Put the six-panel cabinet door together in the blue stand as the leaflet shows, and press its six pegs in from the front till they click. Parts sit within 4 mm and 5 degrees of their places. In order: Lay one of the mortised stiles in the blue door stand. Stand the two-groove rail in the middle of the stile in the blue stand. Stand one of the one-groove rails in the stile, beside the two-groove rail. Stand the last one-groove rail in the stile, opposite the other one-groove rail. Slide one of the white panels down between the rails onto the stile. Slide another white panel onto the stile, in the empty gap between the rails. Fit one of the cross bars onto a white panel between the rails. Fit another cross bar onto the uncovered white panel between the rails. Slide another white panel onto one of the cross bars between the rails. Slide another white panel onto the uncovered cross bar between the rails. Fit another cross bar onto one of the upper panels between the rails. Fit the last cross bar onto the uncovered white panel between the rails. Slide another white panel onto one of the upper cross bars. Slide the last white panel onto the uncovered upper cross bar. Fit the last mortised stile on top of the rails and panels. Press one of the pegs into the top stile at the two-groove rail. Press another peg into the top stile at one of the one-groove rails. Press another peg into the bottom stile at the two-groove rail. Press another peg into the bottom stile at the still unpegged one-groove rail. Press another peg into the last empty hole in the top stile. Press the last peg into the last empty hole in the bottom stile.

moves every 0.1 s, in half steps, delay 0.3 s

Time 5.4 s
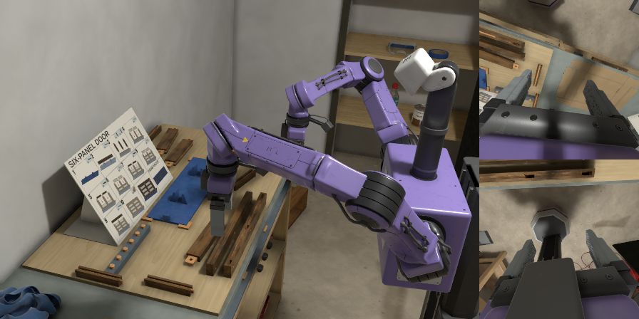C530 R550705609500600500515500599094e609654669 L498685507500600500485500401094e572641467

hold
B500500498
B500500492
B500500484
B500500475
B500500467
R502500502 L500500504 B500500459
R502500502 B500500452
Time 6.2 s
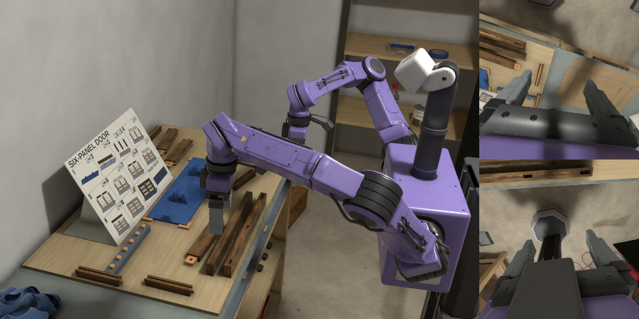C530 R551705611500600500517500599094e611653669 L497685510500600500483500401094e570641468

B500500445
B500500439
L502498502 B500500433
B500500428
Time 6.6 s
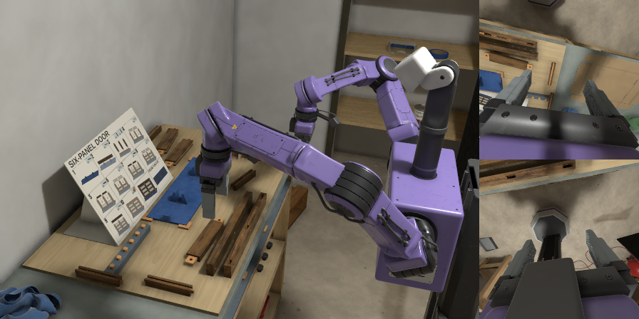C530 R559705620500600500528500596094e625654672 L494685526500600500472500404094e561641477

R502500502 B500500423
B500500419
B500500416
B500500414
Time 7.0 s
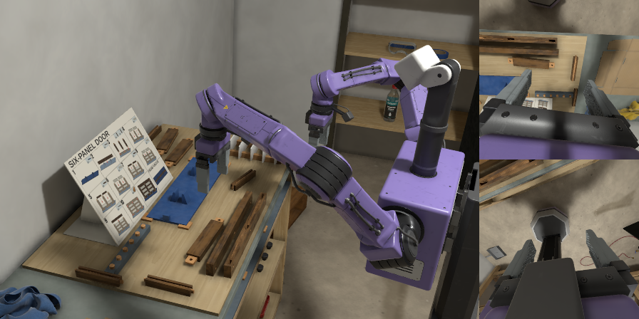C530 R573705634500600500545500589094e648654672 L492685553500600500455500411094e549641492

L502500500 B500500412
B500500411
B500500411
B500500412
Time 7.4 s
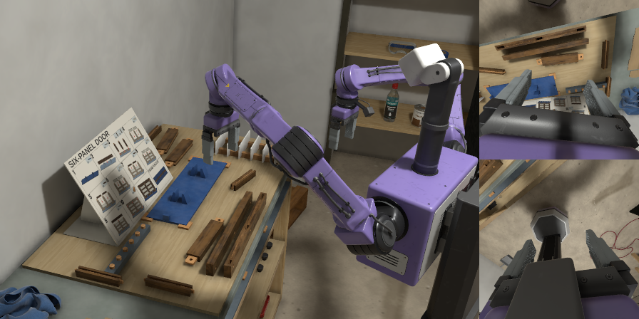C530 R594705647500600500565500576094e676654667 L497685588500600500435500424094e538641515

L500500500 B500500414
B500500417
B500500420
B500500423
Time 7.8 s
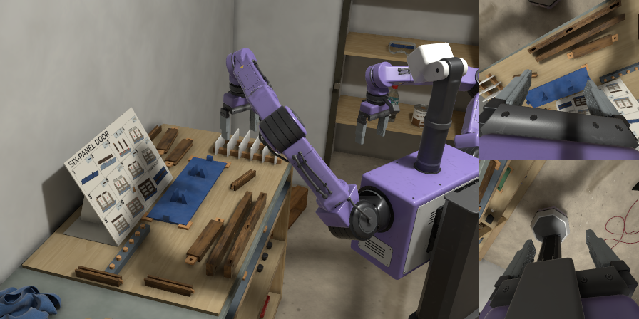C530 R620705655500600500582500557094e704654654 L511685622500600500418500442094e532641542

B500500428
B500500434
L498498498 B500500440
B500500446
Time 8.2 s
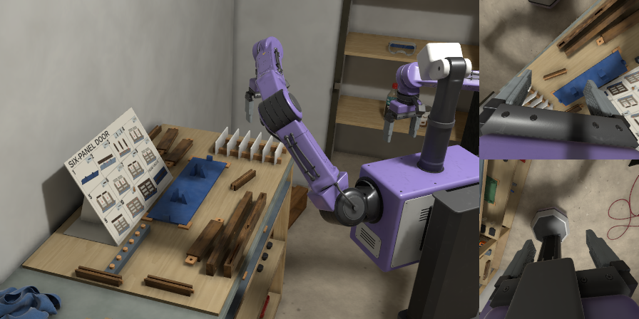C530 R645705657500600500593500537094e726654636 L531685650500600500407500463094e533641566

B500500453
B500500461
R498500500 L498500498 B500500469
B500500477
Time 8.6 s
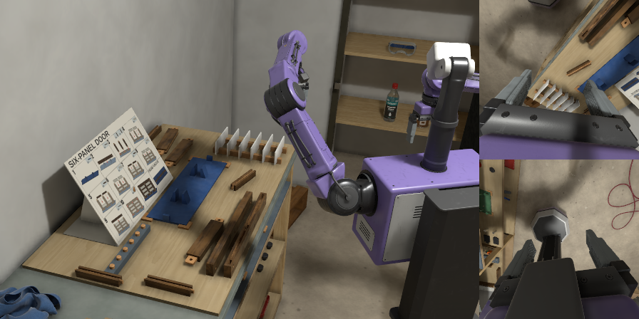C530 R663705654499600500598501520094e740654619 L550685667500600500402500480094e537641585

R496498500 B500500485
R496498500 L496500500
B504500499
B511500500
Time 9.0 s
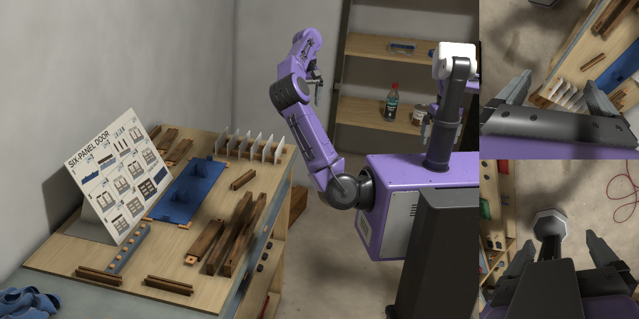C530 R673705651499600500599501511094e746654609 L561685675500600500401500489094e541641594

B521500500
B531500500
B540500500
L499504506 B547500500
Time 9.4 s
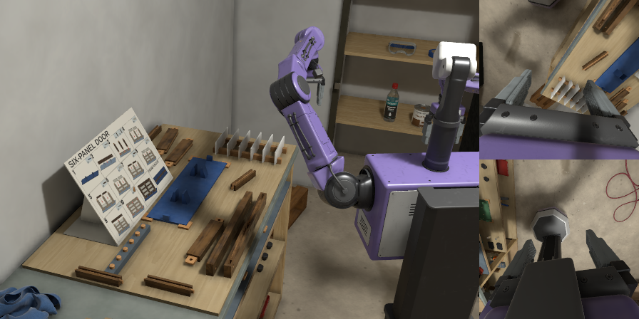C530 R674704651500600500600500509094e746653610 L562685677500600501400500490094e541641597

B554500500
B560500500
B566500499
B570500499
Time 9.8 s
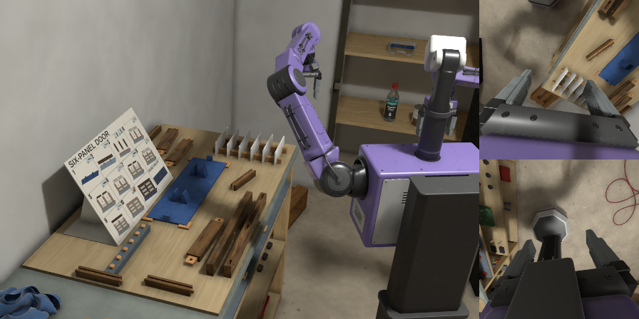C530 R672704667500600500600500509094e744653625 L561685693500600500400500490094e540641612

B573500499
B574500500
B574500499
B573500499
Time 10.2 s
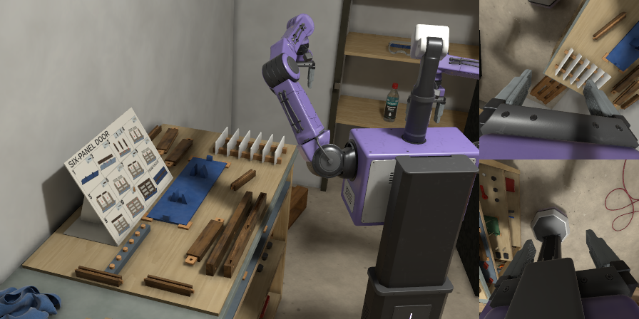C530 R670704693500600500600500509094e742653651 L558685718500600500400500491094e537641638

B571500499
B568500500
B563500500
B557500499
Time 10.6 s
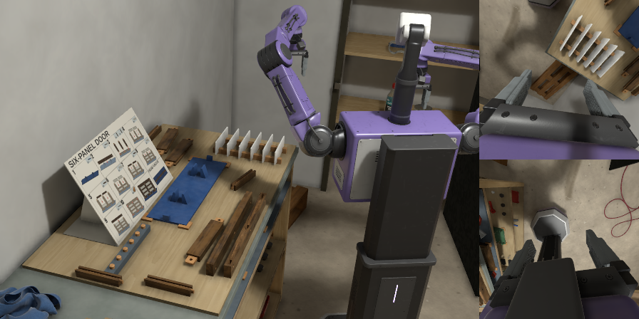C530 R667704723500600500600500509094e739653681 L556685749500600500400500491094e534641668

L500498496 B550500499
B543500500
B535500500
B526500500
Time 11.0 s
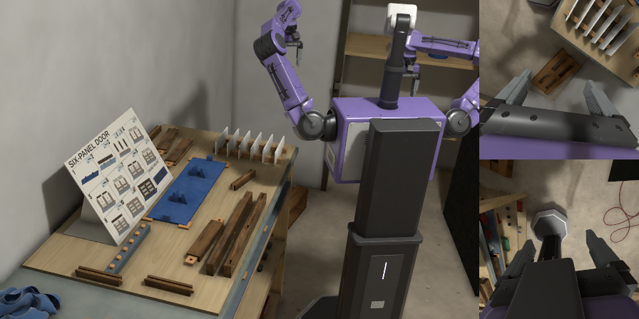C530 R665705750500600500600500509094e737653707 L553685776500600500400500491094e532641695

B516500500
hold
B501500503
B500500508
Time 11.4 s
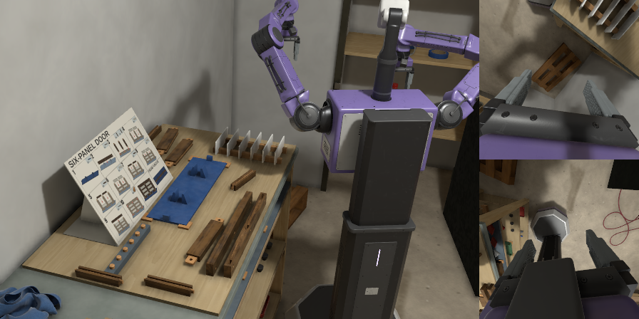C530 R663705765500600500600500509094e736653722 L552685791500600500400500491094e531641710

B500500514
B500500521
R498502504 B500500527
L496500498 B501500533
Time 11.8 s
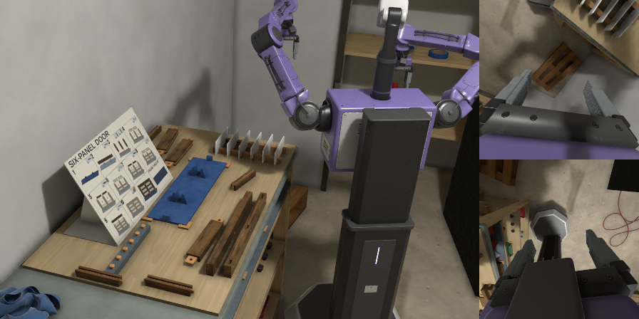C530 R663704766500600500600500510094e735653724 L551685791500600500400500490094e530641711

B500500538
B500500543
R498500500 B500500548
B501500554
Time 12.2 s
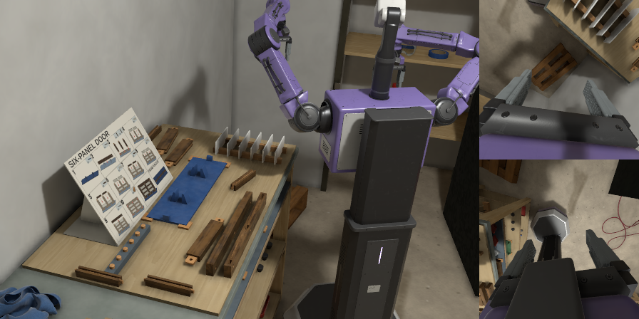C530 R655705769500600500599500517094e730653732 L542685786500600500401500483094e527641704

B501500559
B501500563
L498500498 B501500567
B501500571
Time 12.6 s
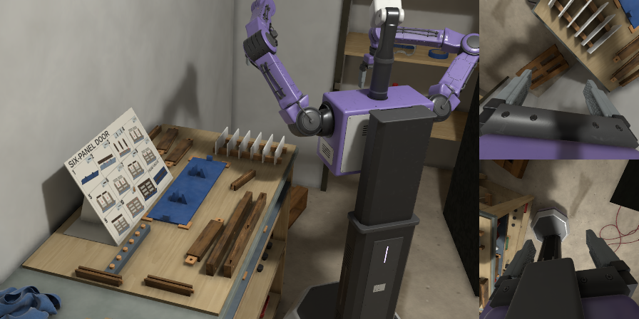C530 R641705772500600500595500530094e721653745 L527685773500600500405500470094e523641690

B501500575
B501500579
B501500582
R498498498 B501500584
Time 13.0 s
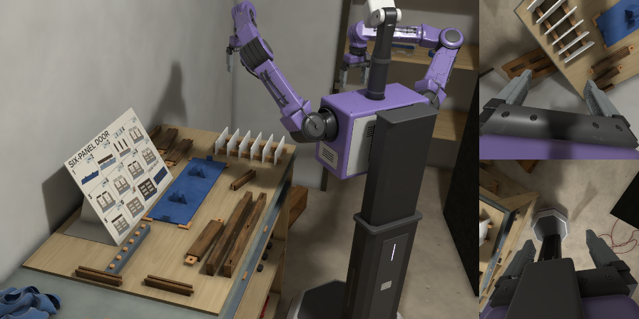C530 R621705773500600500588500547094e704653762 L508685753500600500412500453094e520641670

B501500586
B501500588
R500500500 B501500590
L500500498 B501500591
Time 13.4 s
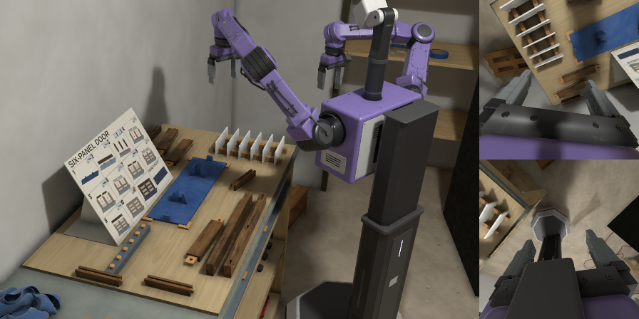C530 R596705769500600500575500566094e680653777 L491685723500600500425500434094e522641646

B501500592
B501500592
B501500591
B501500591
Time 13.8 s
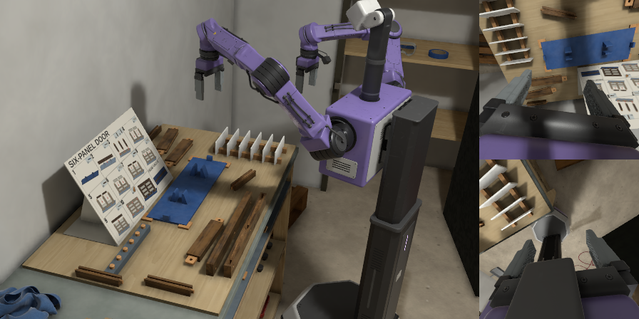C530 R571705758500600500556500583094e650653787 L481685688500600500444500417094e531641620

B501500590
B501500589
B501500586
B501500584
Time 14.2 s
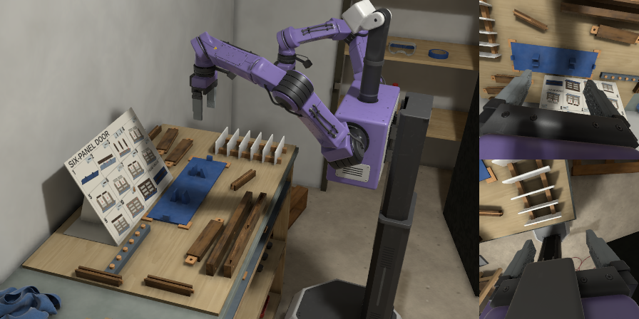C530 R549705741500600500533500595094e618653789 L481685649500600500468500405094e546641597

B501500582
B501500579
B501500575
B501500571
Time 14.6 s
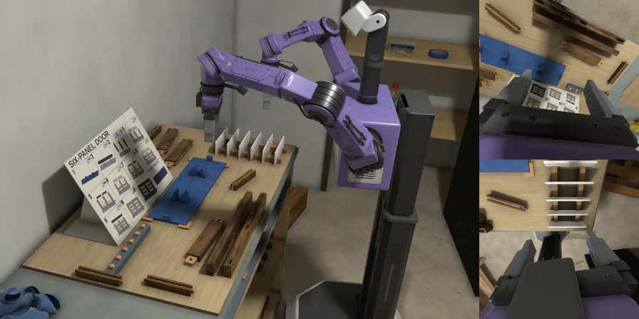C530 R533705720500600500508500600094e588653784 L489685614500600500492500400094e565641580

L500498502 B501500568
R502500502 B501500564
B501500559
B501500554
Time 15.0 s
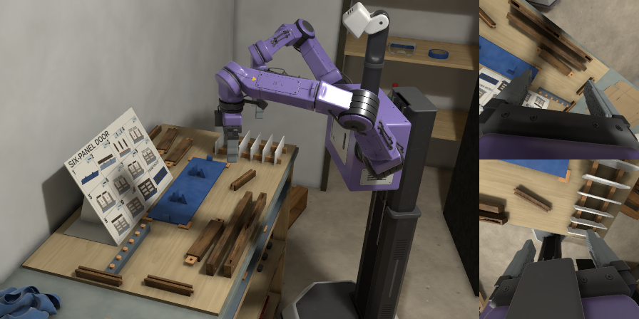C530 R524705699500600500487500599094e563653773 L504685586500600500514500401094e585641569

B500500549
L500500502 B500500543
B500500537
B501500532
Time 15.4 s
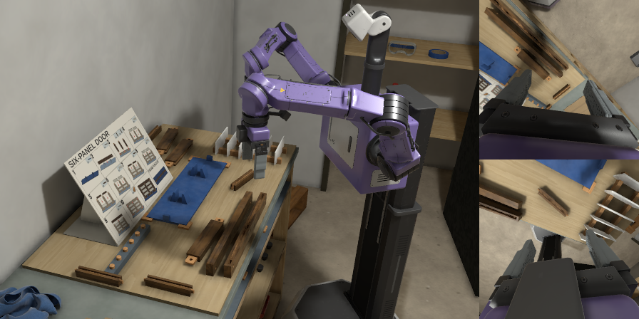C530 R520705681500600500470500595094e546653760 L519685566500600500530500405094e603641563

R500500502 B501500527
L498500502 B500500521
B500500514
B500500508
